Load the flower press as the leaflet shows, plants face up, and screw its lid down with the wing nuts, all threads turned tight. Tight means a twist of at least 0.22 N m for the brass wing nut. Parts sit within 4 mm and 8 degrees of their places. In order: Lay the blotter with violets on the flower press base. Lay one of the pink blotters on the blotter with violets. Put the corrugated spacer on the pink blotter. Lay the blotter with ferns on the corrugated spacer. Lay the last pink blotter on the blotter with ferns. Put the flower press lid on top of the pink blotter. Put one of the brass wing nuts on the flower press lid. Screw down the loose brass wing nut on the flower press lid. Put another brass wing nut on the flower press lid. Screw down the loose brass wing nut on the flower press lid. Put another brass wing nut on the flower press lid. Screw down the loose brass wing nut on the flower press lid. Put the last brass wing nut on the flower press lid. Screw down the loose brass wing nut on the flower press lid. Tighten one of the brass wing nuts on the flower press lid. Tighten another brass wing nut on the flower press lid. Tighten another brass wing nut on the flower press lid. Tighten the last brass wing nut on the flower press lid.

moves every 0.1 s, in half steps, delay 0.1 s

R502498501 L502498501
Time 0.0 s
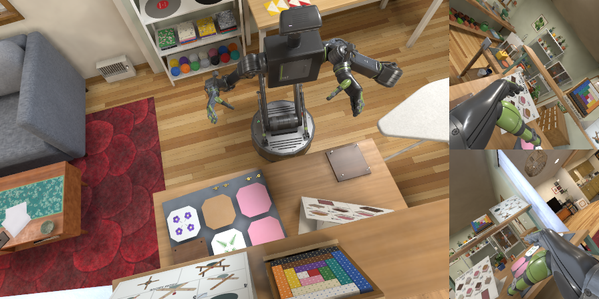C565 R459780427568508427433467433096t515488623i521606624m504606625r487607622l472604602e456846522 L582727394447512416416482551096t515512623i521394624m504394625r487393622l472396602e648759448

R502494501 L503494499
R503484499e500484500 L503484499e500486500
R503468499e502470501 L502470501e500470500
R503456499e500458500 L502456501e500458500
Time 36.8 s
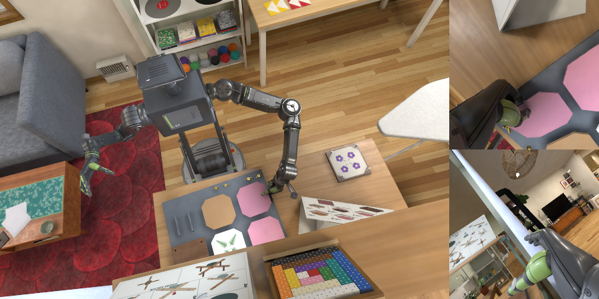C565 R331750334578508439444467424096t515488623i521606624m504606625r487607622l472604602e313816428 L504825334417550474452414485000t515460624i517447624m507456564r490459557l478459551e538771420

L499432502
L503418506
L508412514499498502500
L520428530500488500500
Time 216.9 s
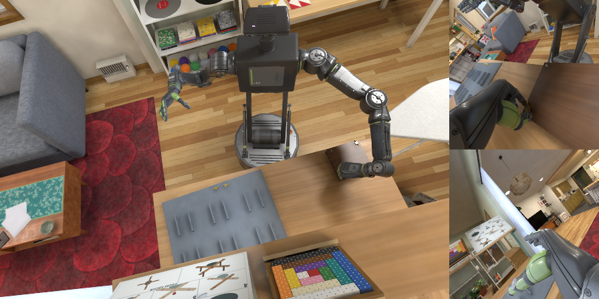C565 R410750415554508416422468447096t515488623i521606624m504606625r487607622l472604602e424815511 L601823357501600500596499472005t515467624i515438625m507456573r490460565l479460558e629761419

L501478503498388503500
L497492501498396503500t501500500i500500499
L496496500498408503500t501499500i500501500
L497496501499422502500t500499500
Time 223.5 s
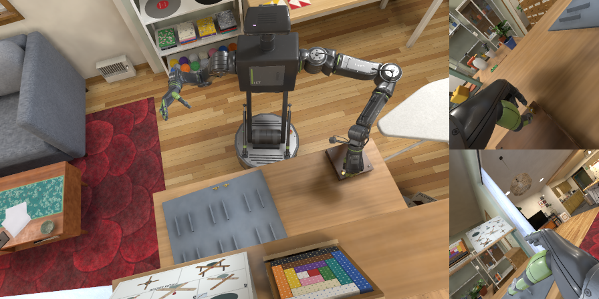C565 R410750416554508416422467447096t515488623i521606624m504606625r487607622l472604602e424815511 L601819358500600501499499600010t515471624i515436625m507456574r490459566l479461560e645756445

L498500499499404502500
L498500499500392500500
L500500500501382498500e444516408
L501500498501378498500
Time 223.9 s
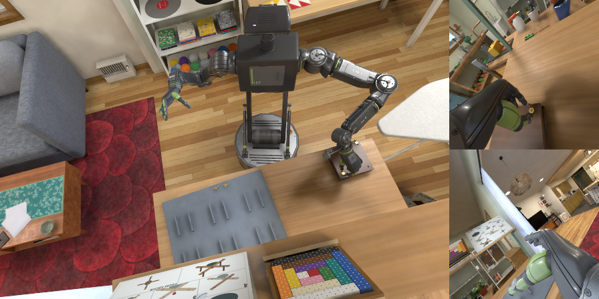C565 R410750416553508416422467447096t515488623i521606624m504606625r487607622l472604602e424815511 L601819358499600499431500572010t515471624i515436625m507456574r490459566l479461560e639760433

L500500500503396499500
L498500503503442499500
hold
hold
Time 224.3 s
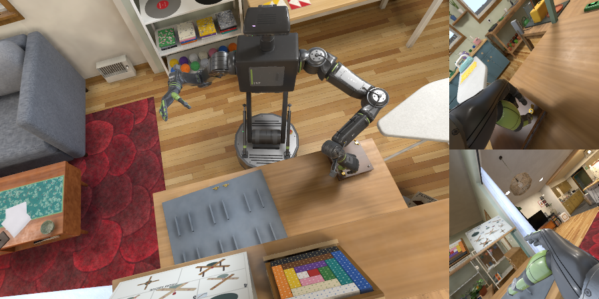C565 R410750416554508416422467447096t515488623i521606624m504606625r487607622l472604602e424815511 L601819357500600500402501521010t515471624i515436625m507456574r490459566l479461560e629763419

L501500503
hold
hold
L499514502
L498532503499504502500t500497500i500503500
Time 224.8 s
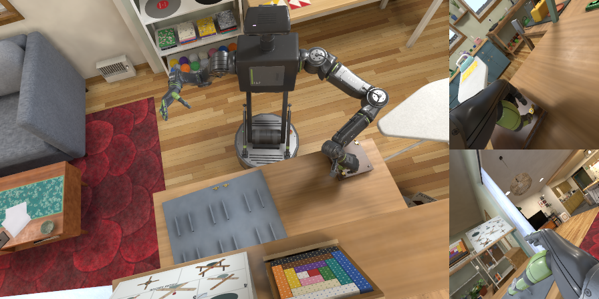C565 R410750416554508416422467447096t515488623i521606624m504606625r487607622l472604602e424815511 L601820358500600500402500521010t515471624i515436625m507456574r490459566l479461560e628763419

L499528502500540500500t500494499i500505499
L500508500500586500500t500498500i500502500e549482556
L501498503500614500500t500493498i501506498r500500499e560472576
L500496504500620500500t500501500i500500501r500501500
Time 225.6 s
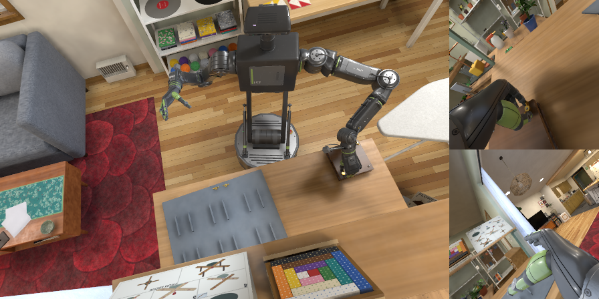C565 R410750416554508416422467447096t515488623i521606624m504606625r487607622l472604602e424815511 L601825358501600500488500599005t516467624i515437626m507456574r490460566l479461560e644757443

L500498500500568500500t499493499i501508498m500500497r500500497
L500498500500564500500t500497499i501505498m500500497r500500497l501500497
L500498500500564500500t500498500i501504499m500500497r500500497
L503498499500564500500t500499500i501503500r500499498l500499499
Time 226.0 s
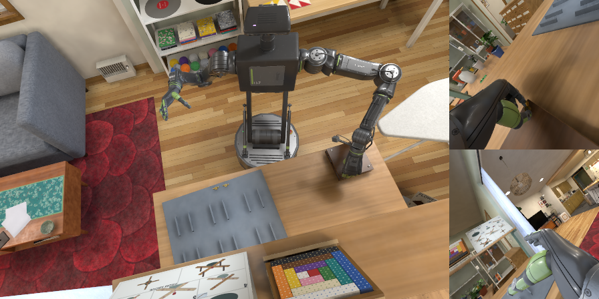C565 R410750416554508416422467447096t515488623i521606624m504606625r487607622l472604602e424815511 L601825358500600501533499594002t516464624i515439625m507456571r490460563l479461556e645756445

L503498499500564500500t499500500i500502500m500500499r500499500
L500498500498564499500t498501500m500500501l500500501
L500498500498574499500i500502499m499500502r499500502
L500500500501586498500m499500503l500500502
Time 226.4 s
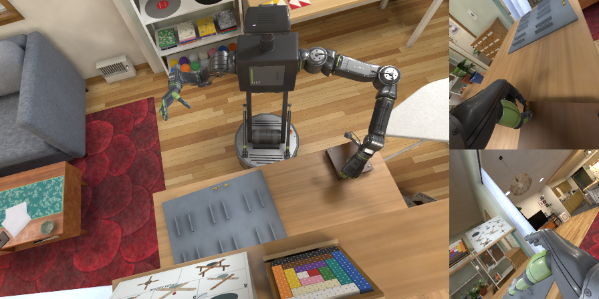C565 R410750416554508416422467447096t515488623i521606624m504606625r487607622l472604602e424815511 L601825357500600500572500569003t517465624i515438626m507456569r491459561l479460556e643758441

L502500501501596498500t498499500r500500502
L502500501501608498500
L500500500501616498500t498500500m500500501r500500501
L500500500501620498500r500500501l500501501e415504398
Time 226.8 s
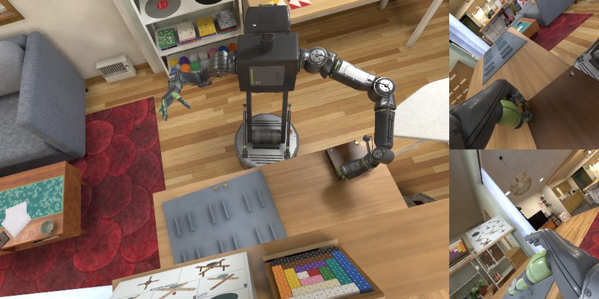C565 R410750416553508416422467447096t515488623i521606624m504606625r487607622l472604602e424815511 L601825357500600500600500507004t517465624i515437626m506456571r490460564l479460557e636762428

L499496502501592498500t499500500i500502500l500500501
L501488503501504498500t500499500i500501500r500500499l500499500
L502482504501420498500t500501500i500498500r500500499l500499499
L504472505500386500500t500503500i500495500m500500499l500500499
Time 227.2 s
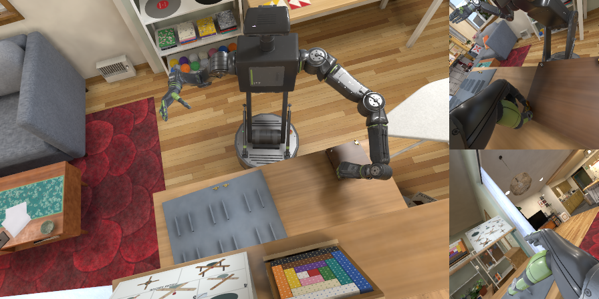C565 R410750415554508416422468447096t515488623i521606624m504606625r487607622l472604602e424815511 L601824357500600500590500456004t517466625i515438626m506456572r490460564l478460558e626763416

L502472504499382502500t500505500i500497500m500500501r500500501l500501500e574474600
L498482503498390503500t499504500r500500502l500501501
L496492502497398501500t499502500i500501500m500500502
L495498501499410502500l501500501
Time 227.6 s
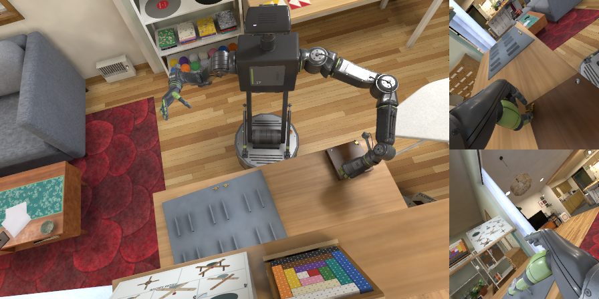C565 R410750416554508416422467447096t515488623i521606624m504606625r487607622l472604602e424815511 L602820357501600501593499536010t516470625i516435626m506456573r490460564l478461558e640759435

L496496500498422503500t499500500m500500501r500500501l501500501
L497498501499430502500
L499498502499432502500
L496498502499432502500
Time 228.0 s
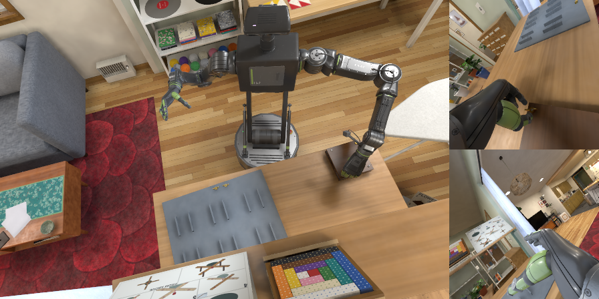C565 R410750416554508416422467447096t515488623i521606624m504606625r487607622l472604602e424815511 L601820358500600500556499583010t515471625i516435626m506456574r490460566l479461559e645756445

L497498501500432500500
L498498499500430500500
L498498499500422500500
L498498499500412500500
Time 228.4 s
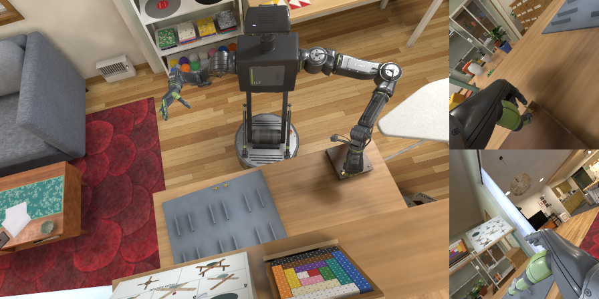C565 R410750416554508416422467447096t515488623i521606624m504606625r487607622l472604602e424815511 L601820358500600500501500600010t515470625i516435626m506456574r490460566l479461559e644757444

L498498499500402500500
L501498498500390500500e460516424
L501500498500382500500
L499500497500378500500
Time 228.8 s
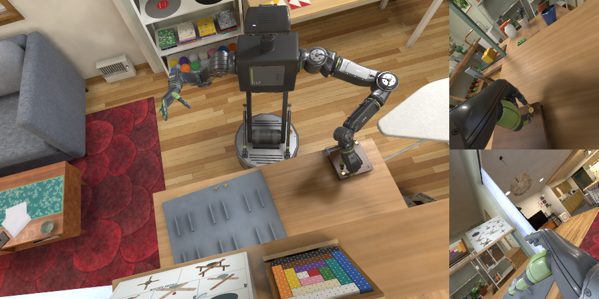C565 R410750416553508416422467447096t515488623i521606624m504606625r487607622l472604602e424815511 L601820358499600500441500581010t515470625i516435626m506456574r490460566l479461559e640760434

L499502502502394501500e438516423
L498500503503438499500
hold
hold
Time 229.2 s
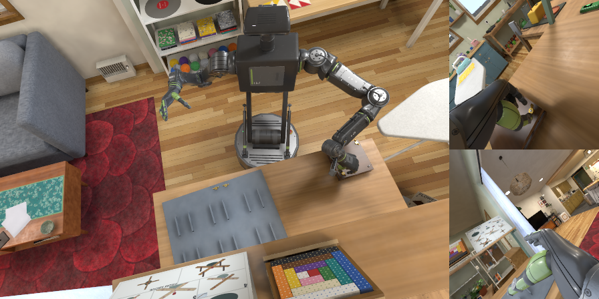C565 R410750416553508416422468447096t515488623i521606624m504606625r487607622l472604602e424815511 L601820357500600499403500523010t515470625i516435626m506456574r490460566l479461559e629763419

hold
hold
L499518502
L501534503500508500500t500498500i500502500
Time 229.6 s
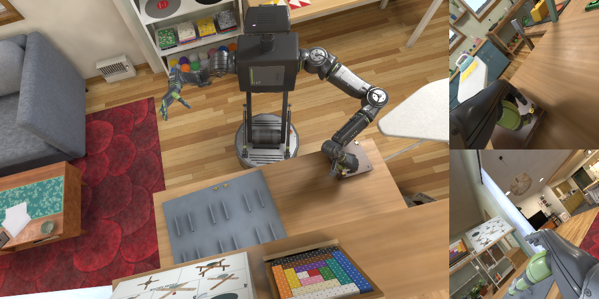C565 R410750416554508416422467447096t515488623i521606624m504606625r487607622l472604602e424815511 L601820358500600500402500522010t515470625i516435626m506456574r490460566l479461559e628763419

L502526501500550500500t500493498i500507498r500500499
L502506501500594500500t500499500i500502500r499500500
L502498504500616500500t501493498i501507498m500500499r500500499
L500496504500620500500t501490497i502510497m500500497r500500497l500500497
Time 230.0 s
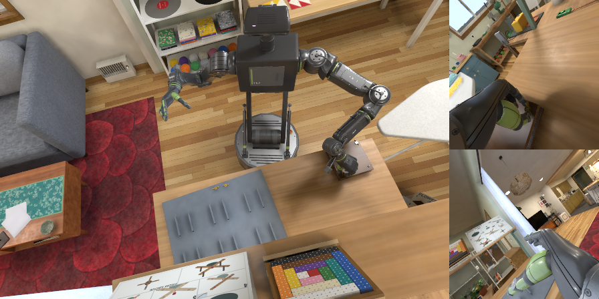C565 R410750416554508416422467447096t515488623i521606624m504606625r487607622l472604602e424815511 L601825358500600501416500554005t516467624i515439625m506456574r490460566l479461559e634763425

L501496503498612499500t499489497i502512496l501500497
L499496502497602501500t498492498i501510497m500500497r500500497e533472563
L499498502499592502500t498495498i501509497m500500497r500500497l501499498
L499498502499578502500t498497499i501507498m500500497l500500498
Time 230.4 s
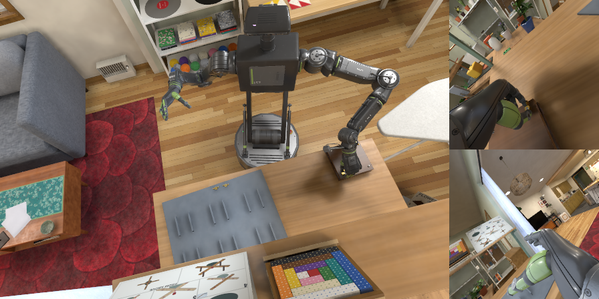C565 R410750416554508416422467447096t515488623i521606624m504606625r487607622l472604602e424815511 L601825358501600501482499598001t516464623i516440625m506456571r490460563l479461556e643758441

L502498501500568500500t499499500i501505499m500500497r500500497l500500498
L502496501500566500500t499501500i501503499m500500497r500499498l500500498
L502498501500564500500t499501500i500502499l500499499
L503498499498564499500t498502500m500500501r500499500l500499500
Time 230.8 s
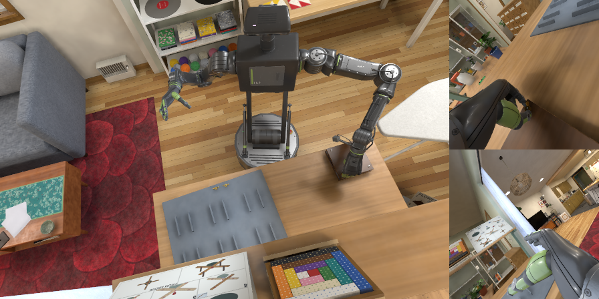C565 R410750416554508416422467447096t515488623i521606624m504606625r487607622l472604602e424815511 L601825358501600501535499594002t516465624i516439625m506456567r490460560l479460554e645757445

L503498499500564500500t498501500i500503499r500500502l500500502
L502498501500568500500t498497499i501507498e487504470
L501498498500578500500t499492498i502511497m500500499r499499499l500500499
L501498498500590500500t499491497i502513496m500500497r500499497
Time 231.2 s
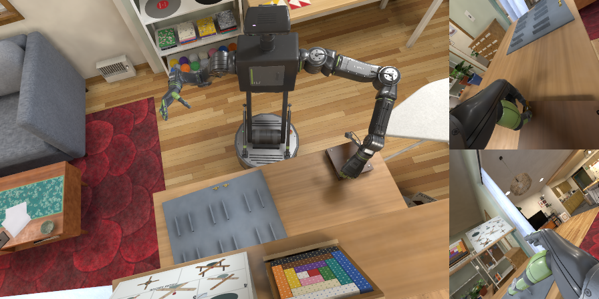C565 R410750416553508416422467447096t515488623i521606624m504606625r487607622l472604602e424815511 L601825358501600500579499561003t516465623i515438625m506456568r490459561l478460555e642758438

L500498500502600501500e458518429
L502498501502610501500t499494498i502510497m500500497r500499497l501499498
L503498499501618498500t499496499i502509498m500499498e425512402
L500500500501620498500i501508498m500499498l500499498
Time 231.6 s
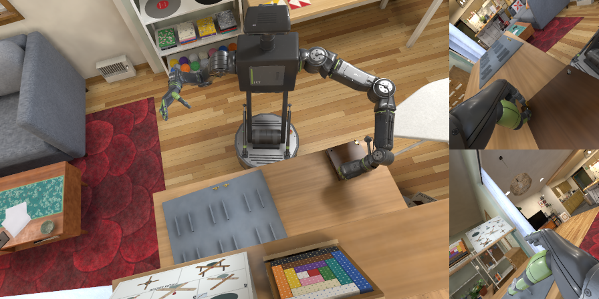C565 R410750416553508416422467447096t515488623i521606624m504606625r487607622l472604602e425815511 L601825357500600500600500500001t516464623i516440625m507456565r490458558l478459553e634761426

L500494500501568498500t499498500i500504499m500499500l500500499
L502486501500472500500t500499500i500500499m500501501r500501501l500501501e521492519
L503478502500404500500t500501500i500497500e572484579
L501470505499382502500r500500501e583478601
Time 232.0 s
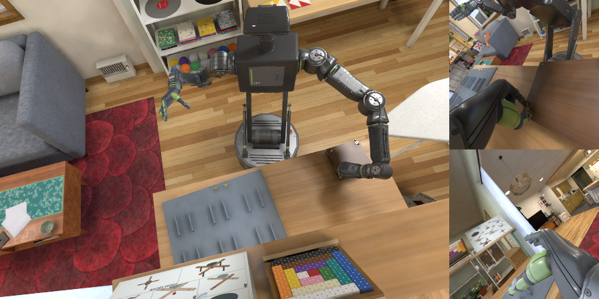C565 R410750415554508416422468447096t515488623i521606624m504606625r487607622l472604602e424815511 L601824357501600500592499461002t516464624i516440625m507455564r490458557l478459551e627762417

L498474503499384502500t500504500m500501503r500500502l500500502e569478600
L496484502498394503500t499505500i499498500m500500505l500500503e552480585
L495494501498404503500t499504501m500500504r500501506l500501503e538482570
L495496501499416502500m500500502l501502503
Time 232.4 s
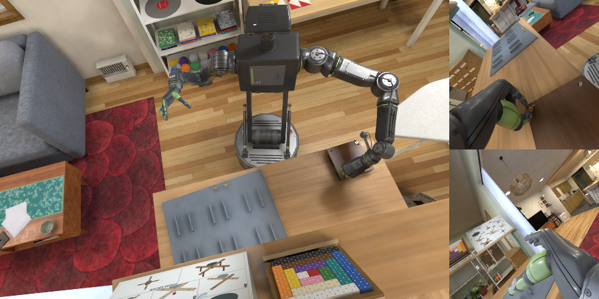C565 R410750416554508416422467447096t515488623i521606624m504606625r487607622l472604602e425815511 L602820358501600501591499541006t515467623i516437625m507457567r490458559l478460554e641757436

L496496502499428502500m500500502r500500504l501501503
L497496501499434502500r500500502
L497498501499432502500m500500502r500500502l500500502
L497498501499432502500m500500502l500500502
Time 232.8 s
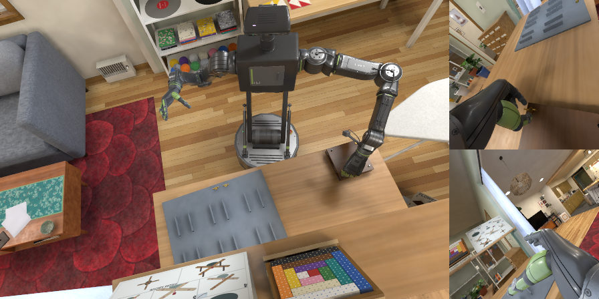C565 R410750416554508416422467447096t515488623i521606624m504606625r487607622l472604602e424815511 L601820358500600500549499587009t515470624i515436625m507457570r490459564l479461558e645755445

L499498502500434500500m499500502r500501501
L498498499500434500500m499500502
L498498499500426500500m500500502
L498498499500414500500m500500502
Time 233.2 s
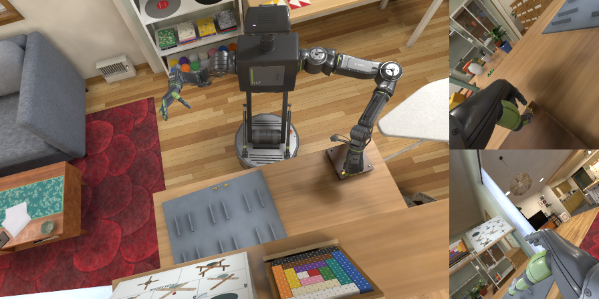C565 R410750416554508416422467447096t515488623i521606624m504606625r487607622l472604602e424815511 L601820358500600500508500600009t515470624i515436625m506457572r490460566l479461559e645755445

L498498499500404500500m500499502
L498500499500394500500e462510425
L498500499500386500500
L501500498500380500500
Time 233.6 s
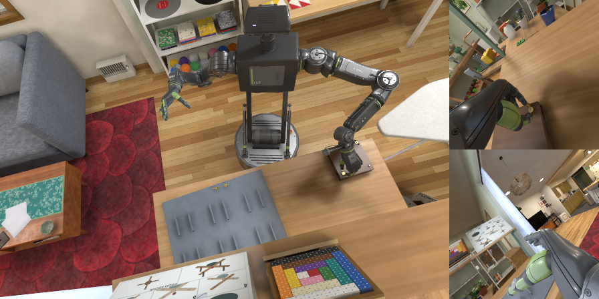C565 R410750416553508416422467447096t515488623i521606624m504606625r487607622l472604602e424815511 L601820358500600500442500582009t515470624i515436625m506457574r490460566l479461559e640757434

L500500500502388501500
L499500502503432499500
hold
hold
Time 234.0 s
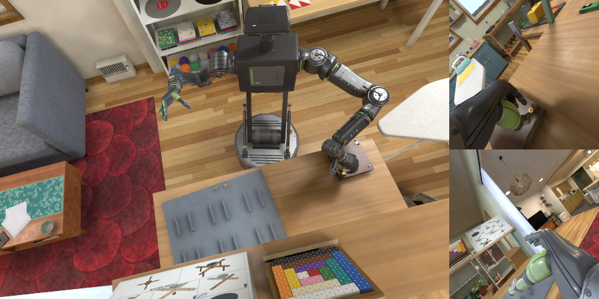C565 R410750416553508416422468447096t515488623i521606624m504606625r487607622l472604602e424815511 L601820358500600500403500523009t515470624i515436625m506456574r490460566l479461559e629761419

L501498503500500500500
hold
L499504502500502500500e502496501
L501520503500510500500e504500505
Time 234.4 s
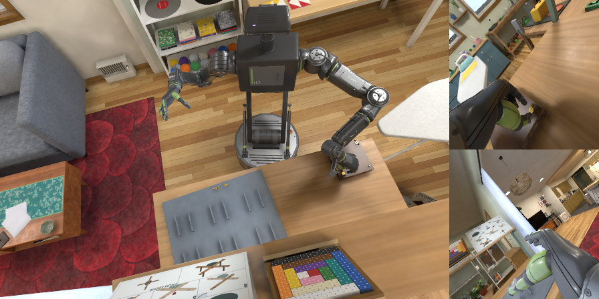C565 R410750416554508416422467447096t515488623i521606624m504606625r487607622l472604602e424815511 L601820358500600500402500522009t515470624i515436625m506456574r490460566l479461559e629761419

L503530502500526500500t500499500e513500514
L503522502500564500500t501491498i501507499m500500499r500500499l500500499
L502506501500600500500t500498500i500503501m499500500r500499500l501500500
L501498503500614500500t501490497i501509498m500500499r500499499l500500499
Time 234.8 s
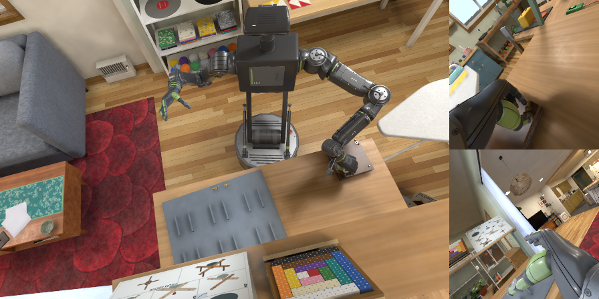C565 R410750416554508416422467447096t515488623i521606624m504606625r487607622l472604602e424815511 L601825358500600500410500544006t515468624i515437625m506456574r490460566l479461559e632761423

L500498504500616500500t501487496i502511496m500500497r500500497l501500497
L501498503500606500500t500490497i502508497
L499498502499596502500t499495499i501507498m500500497r500500497e529480558
L499498502499586502500t498497499i500506498m500500497r500500497l500500498
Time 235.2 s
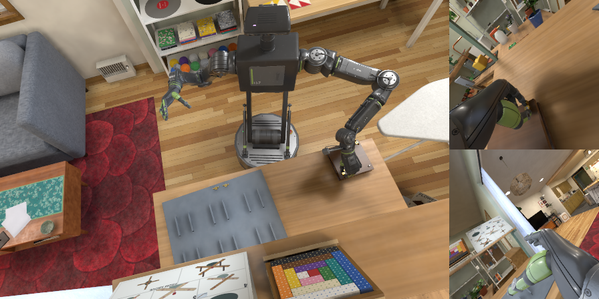C565 R410750416554508416422467447096t515488623i521606624m504606625r487607622l472604602e424815511 L601825358500600501471499596000t517463623i516439625m506456572r490460563l479461557e642758439

L499498502497576501500m500500497l500500498
L500498500498568499500t499499500i501505499m500500497r500500497l500499498
L500498500500564500500t499500500i500503499m500500497r499499498
L500498500500562500500m500500499r499498499
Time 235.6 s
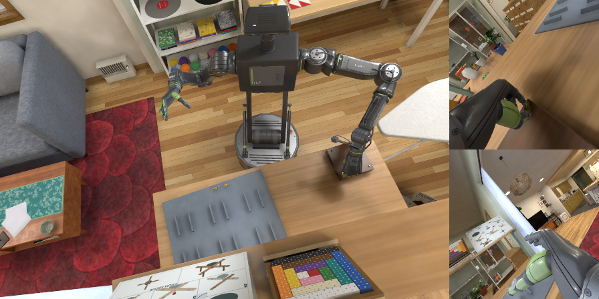C565 R410750416554508416422467447096t515488623i521606624m504606625r487607622l472604602e424815511 L601825358501600500528499596001t515463623i515438625m506456568r491460560l479461554e645755445

L500498500500562500500t499501500i500502499m500500501r500499501l500500501
L500498500500564500500m500500502r500500502l500500502
L501498498500568500500t499500500i501504499
L501498498498580499500t499499500i501505499e479530460
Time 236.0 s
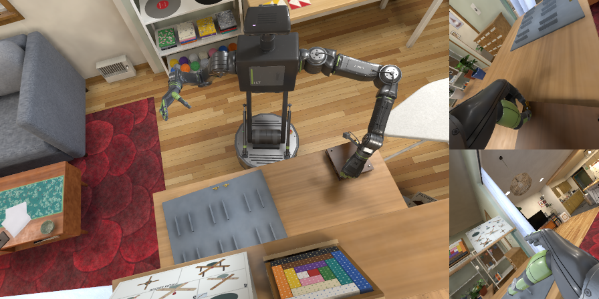C565 R410750416554508416422467447096t515488623i521606624m504606625r487607622l472604602e424815511 L601825358500600501568499573003t516464624i515438625m506456568r490459560l479460555e644756442

L500498500498592499500t499498500
L500500500500604500500i501505499m500500499r500500499l500500499
L500500500501614498500t498499500i500504499
L500500500501618498500e421510404
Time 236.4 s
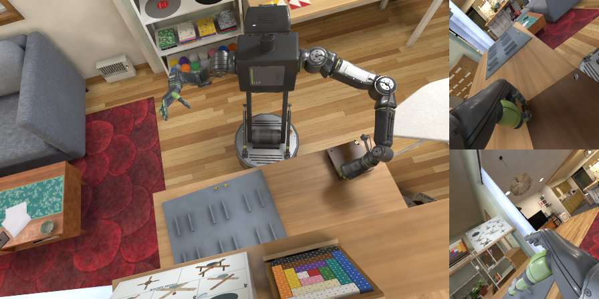C565 R410750416553508416422467447096t515488623i521606624m504606625r487607622l472604602e424815511 L601825357500600500599500516002t516464624i516438625m506456568r490459561l478460555e637762430

L499500502501616498500i500503499
L501492503501548498500t500499500i501501500e464492458
L501486503501452498500t501500500i500499500e537488535
L505476503499396497500t500502499i500496500e578482584
